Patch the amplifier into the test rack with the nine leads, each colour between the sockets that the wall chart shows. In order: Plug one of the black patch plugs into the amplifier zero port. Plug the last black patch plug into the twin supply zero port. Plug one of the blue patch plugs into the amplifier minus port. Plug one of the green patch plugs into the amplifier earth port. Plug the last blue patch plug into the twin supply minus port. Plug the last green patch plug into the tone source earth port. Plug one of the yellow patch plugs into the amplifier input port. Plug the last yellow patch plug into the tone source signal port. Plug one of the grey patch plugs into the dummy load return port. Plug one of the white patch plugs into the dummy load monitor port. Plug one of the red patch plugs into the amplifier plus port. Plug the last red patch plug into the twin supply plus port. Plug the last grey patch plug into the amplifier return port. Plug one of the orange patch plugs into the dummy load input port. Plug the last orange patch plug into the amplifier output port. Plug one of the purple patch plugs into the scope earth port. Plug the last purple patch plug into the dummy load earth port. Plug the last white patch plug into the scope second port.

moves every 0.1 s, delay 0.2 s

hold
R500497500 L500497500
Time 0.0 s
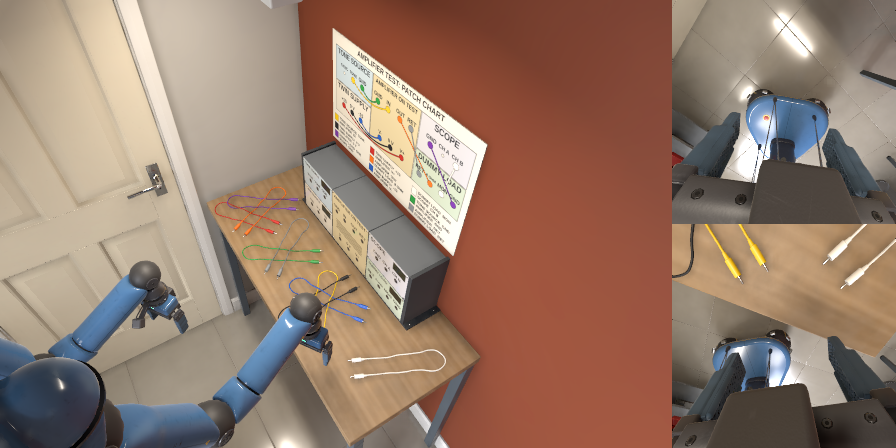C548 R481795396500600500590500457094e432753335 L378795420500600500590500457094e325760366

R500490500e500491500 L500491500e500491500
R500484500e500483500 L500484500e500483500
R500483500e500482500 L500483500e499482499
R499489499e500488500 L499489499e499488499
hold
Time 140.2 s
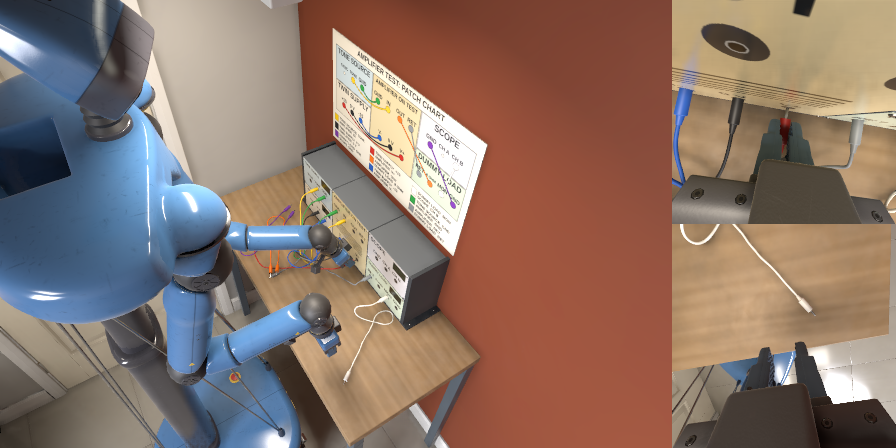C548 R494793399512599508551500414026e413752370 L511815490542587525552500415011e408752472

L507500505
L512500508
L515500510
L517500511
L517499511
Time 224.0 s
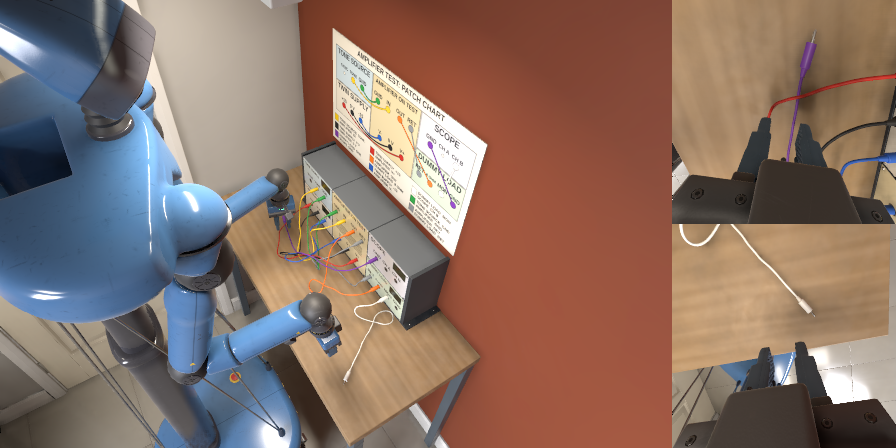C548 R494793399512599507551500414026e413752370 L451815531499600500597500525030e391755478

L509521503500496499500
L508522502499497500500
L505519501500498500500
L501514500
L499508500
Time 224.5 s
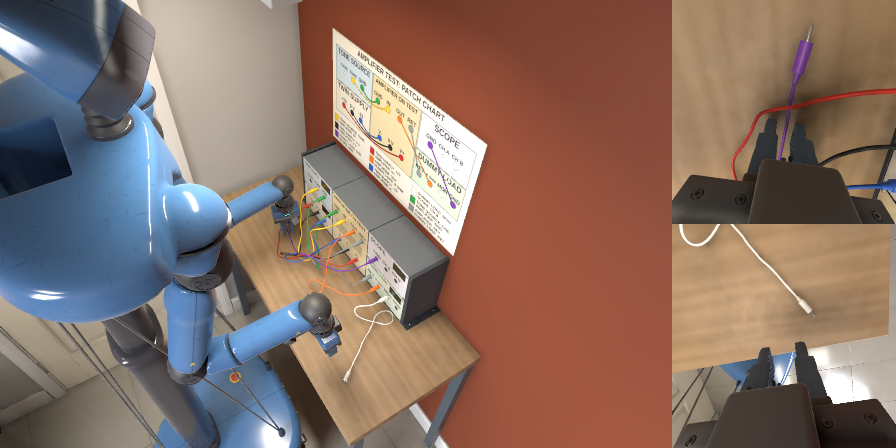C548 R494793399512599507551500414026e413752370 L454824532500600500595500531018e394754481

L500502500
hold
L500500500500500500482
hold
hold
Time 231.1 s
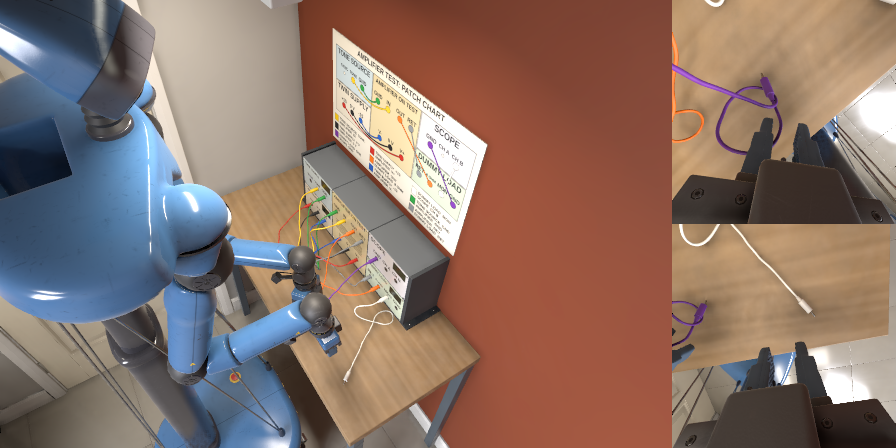C548 R494793399512599507551500414026e413752370 L478807436505599489460491409026e399754465

hold
hold
hold
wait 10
L499504501502500501500
L499508501504500502500
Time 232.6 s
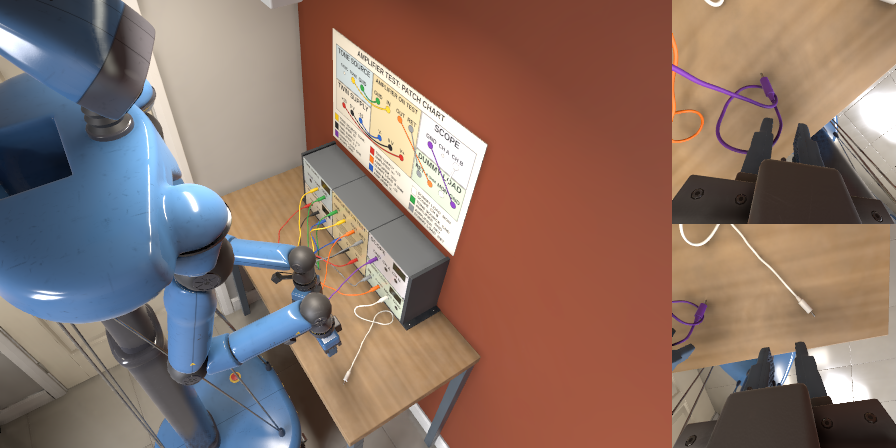C548 R494793399512599507551500414026e413752370 L478807436505599489460491409026e399754465

L500510501505500502500
L500510501505500502500
L500510501505500502500
L500509501504500502500
L500505501503500501500
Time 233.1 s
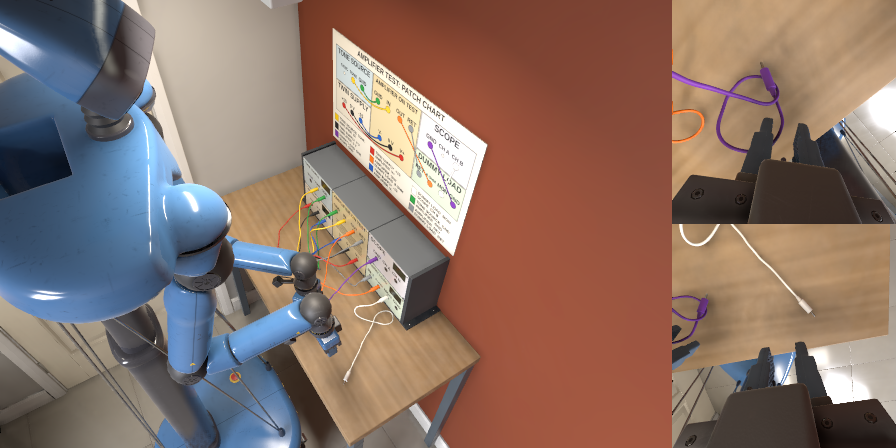C548 R494793399512599507551500414026e413752370 L478811437502600495460496408026e401754464

L500501500
hold
L500499500500500500474
hold
hold
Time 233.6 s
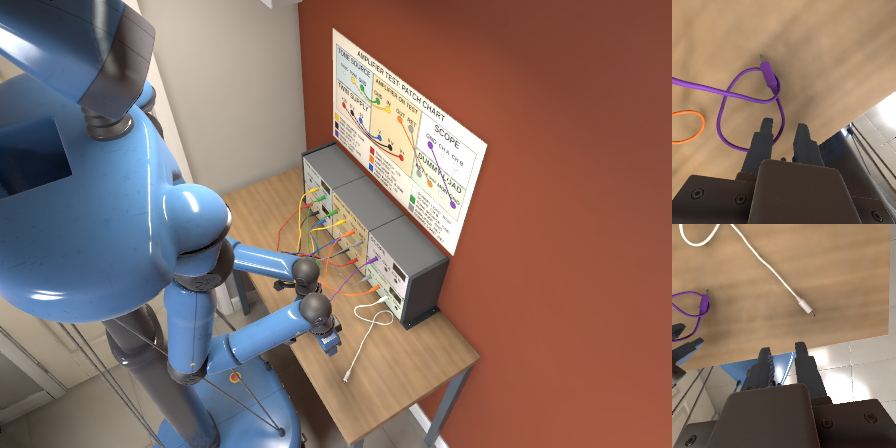C548 R494793399512599507551500414026e413752370 L478814437500600500460500408026e403753463

hold
hold
hold
hold
hold
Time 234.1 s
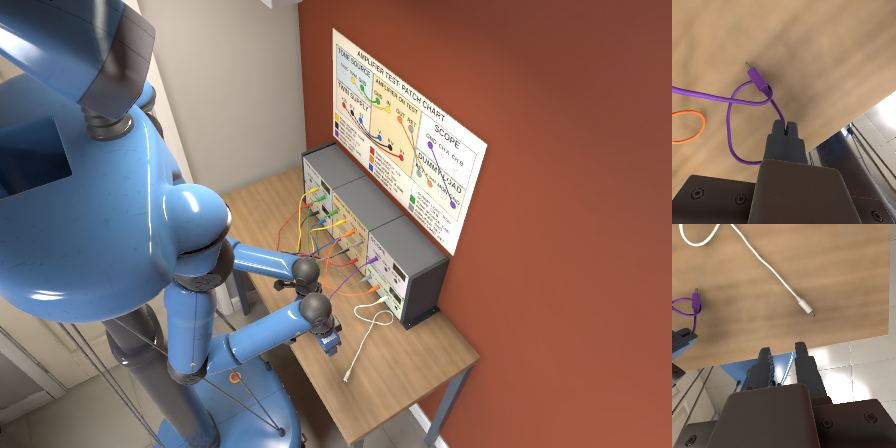C548 R494793399512599507551500414026e413752370 L478814437500600500460500408002e403753463

L490497496
L480495491
L473494490
L471494491499502499500
L473499499497505496500
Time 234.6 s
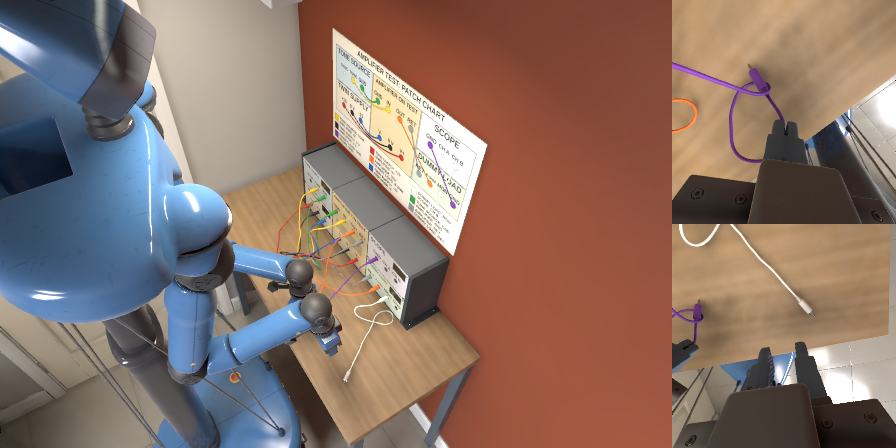C548 R494793399512599507551500414026e413752370 L473812435500600500460500408002e399754464

L477505508496508493500
L481508514495511492500
L484510517495511491500
L487511517494510490500
L490511515493510490500
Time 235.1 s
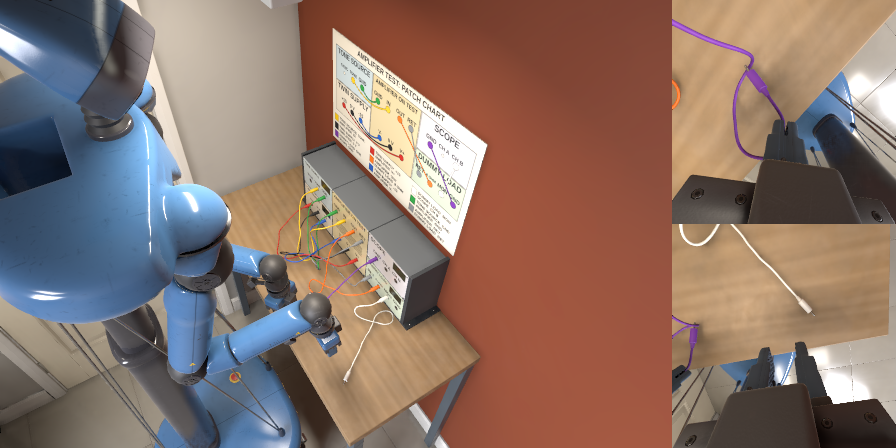C548 R494793399512599507551500414026e413752370 L460814438510599493448499415002e382756471

L494511514493509490500
L497512513493508490500
L498512513492507490500
L498511512492507490500
L498510511493506491500
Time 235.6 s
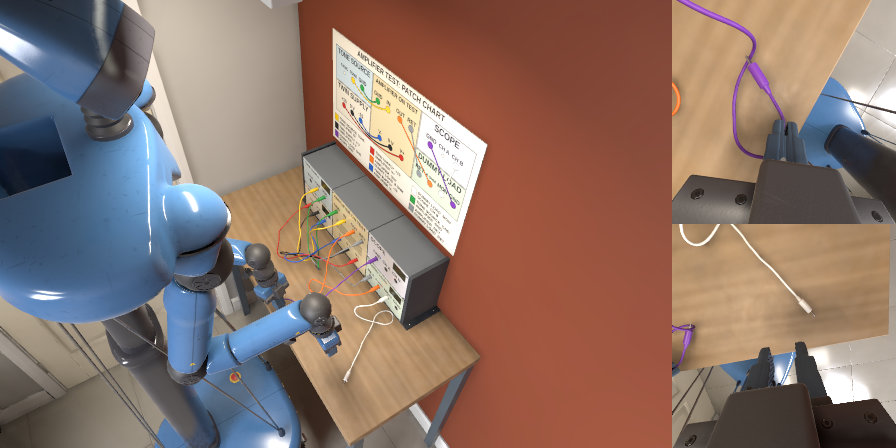C548 R494793399512599507551500414026e413752370 L456820446526594476434499425002e364754474

L498508509494505493500
L500504505496503496500
hold
hold
hold
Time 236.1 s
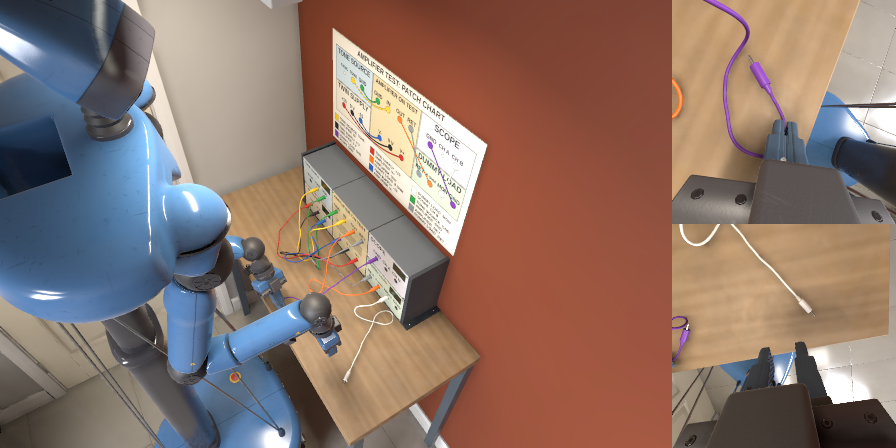C548 R494793399512599507551500414026e413752370 L455824450534586463427500431002e358753470

hold
L500500500500500500518
hold
hold
hold
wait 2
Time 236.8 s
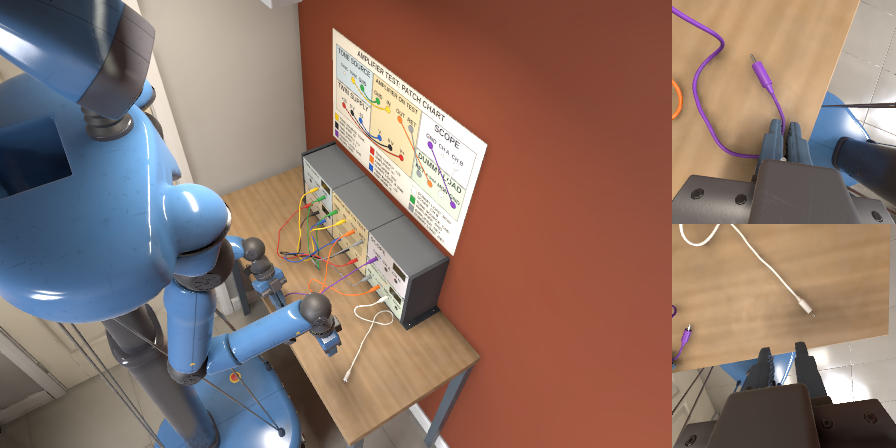C548 R494793399512599507551500414026e413752370 L455824450534587463427500431008e358753470

L499495500501500501500
L499486501502500502500
L500477501503500503500
L500472501504500504500
L501472501504500504500
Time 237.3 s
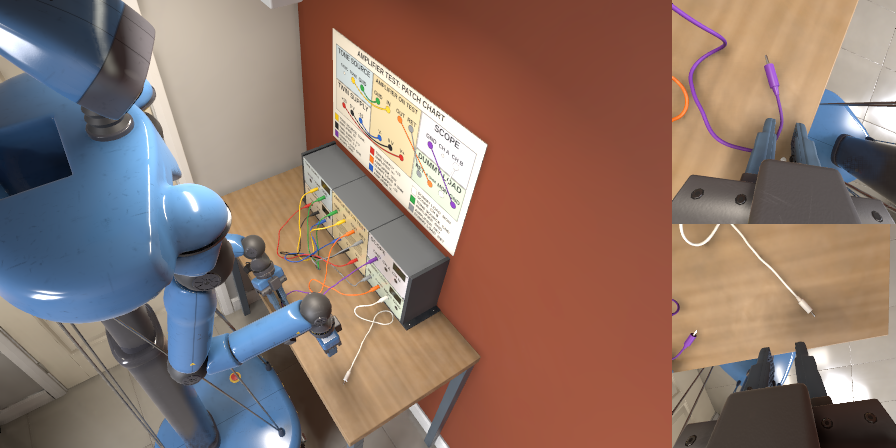C548 R494793399512599507551500414026e413752370 L455822450533588465427500431020e358752470

L501477501503500503500
L500485501
L500493501501500501500
hold
hold
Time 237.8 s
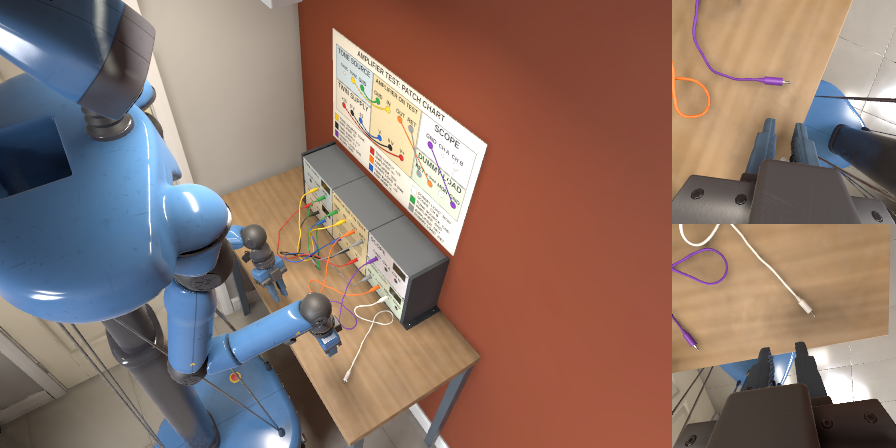C548 R494793399512599507551500414026e413752370 L455809451528591470428500431020e359753471

hold
B500497500
B500487500
B500475500
B500467501
B499467501
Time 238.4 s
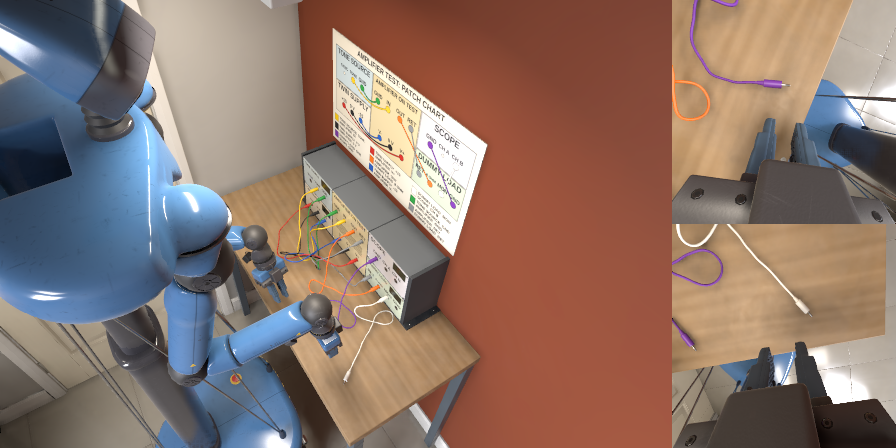C548 R495792397513599507551499414026e414752368 L456809449528591470428500431020e360753470

B499475500
B500488499
hold
hold
hold
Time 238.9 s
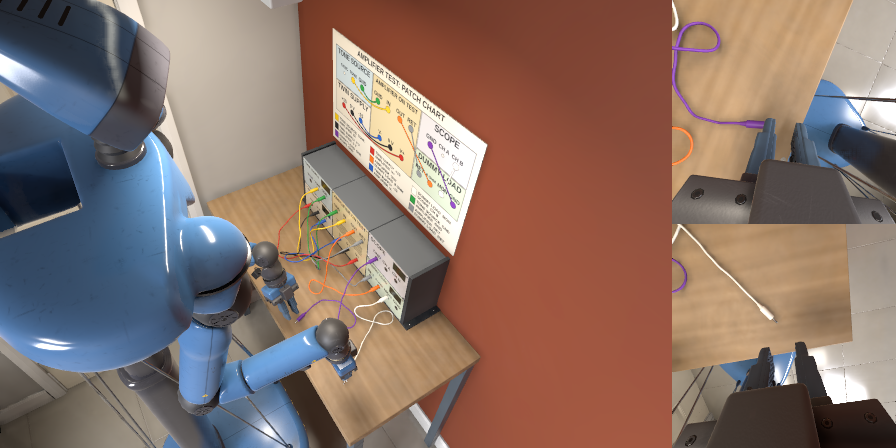C548 R504793383512599508551501414026e422752355 L465809435527592472428500431020e368753457

L500500500
hold
hold
hold
hold
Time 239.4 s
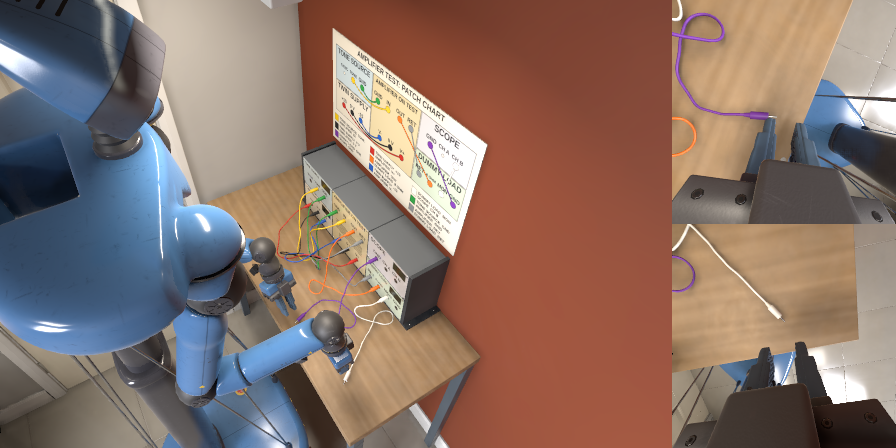C548 R502793386512599507551500414026e421752356 L463809438528592471428500431020e367753458

hold
R505499493 L500500503500507500510
R515499481 L503500502500515500500
R523499471 L506501501500522500500
R526500467 L506502502500528500500
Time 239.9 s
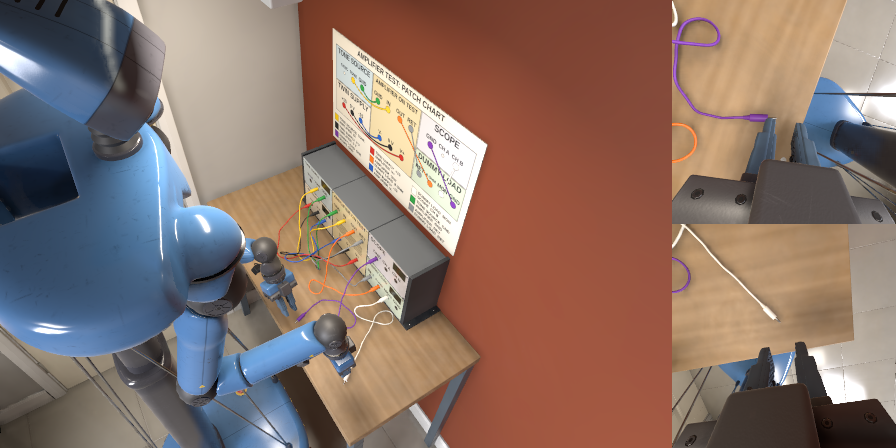C548 R503792384512599507551500414026e421752357 L463809438526592470425500434020e368753457

R522500472499499500500 L506503504499532500500
R515499481 L506503506499534500500
R507499491 L505503507499534500500
L504503507500534500500
L504503506500534499500
